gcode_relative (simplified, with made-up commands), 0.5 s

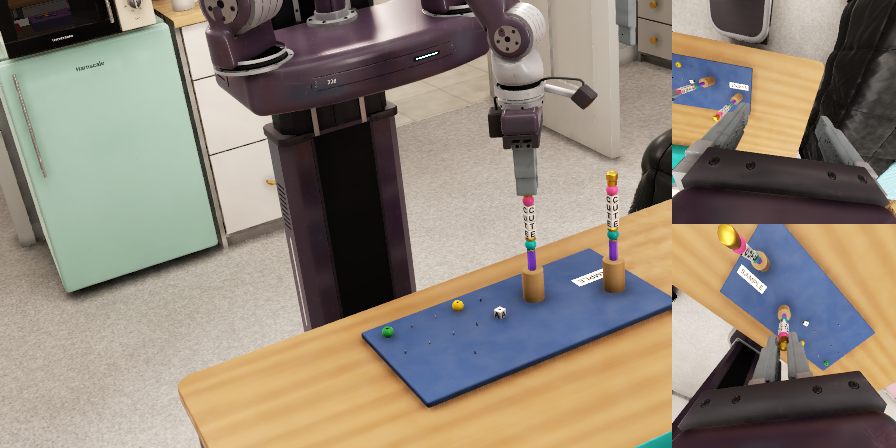R 410 80 202, 1 0 -100, 79 -61 0, 15. L 343 364 350, 0 0 -100, 0 100 0, 94. Base. Camera 1473 -590 778, -85 30 -43, 39 91 -15

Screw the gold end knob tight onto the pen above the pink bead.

T1 G91 G1 X-0.7 Y-0.1 Z0.0 A-0.1 B0.2 C16.4 S29.7
